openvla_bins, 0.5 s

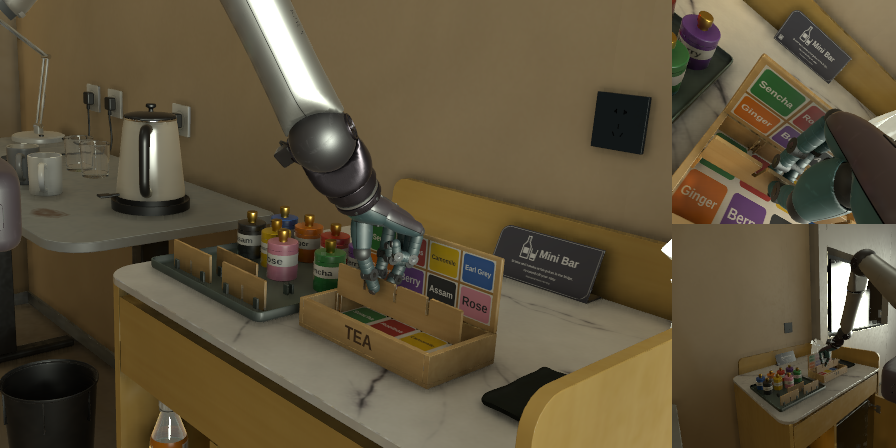R 57 76 1057, -2 96 30, 75 -18 63, 0, tips 15 38 124, 23 52 126, 5 52 125, -10 40 61, -21 39 55. Base. Camera 417, 5 -97 -25

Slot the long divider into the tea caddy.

127 143 132 128 130 129 1 128 128 128 128 128 128 128 128 128 128 128 128 128 128 128 128 128 128
